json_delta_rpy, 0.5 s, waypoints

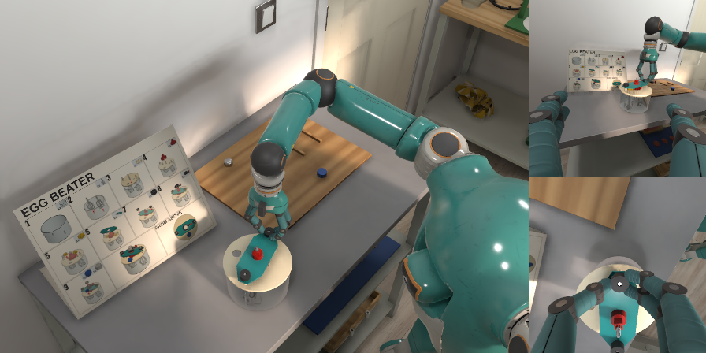R 456 -202 139, 0 0 -100, -89 46 0, 14, tips 0 -15 145, 12 17 146, -12 15 146. L 453 196 197, 36 -93 -7, -93 -37 0, 126, tips 0 75 145, 12 -74 147, -12 -74 147. Base. Camera 574 609 1170, -9 -69 -72, -99 14 0

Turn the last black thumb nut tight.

{"right": {"position": {"x": -0.9, "y": -1.5, "z": 0.2}, "rotation": {"roll": 0.0, "pitch": 0.0, "yaw": -24.4}, "grip": 0.00, "thumb": {"thumb_x": 0.0, "thumb_y": 14.6, "thumb_z": -6.6}, "index": {"index_x": 0.0, "index_y": -9.6, "index_z": -3.0}, "middle": {"middle_x": 0.0, "middle_y": -11.9, "middle_z": -3.9}}, "left": {"position": {"x": -0.2, "y": -0.3, "z": -0.6}, "rotation": {"roll": 0.0, "pitch": 0.0, "yaw": 0.1}}}
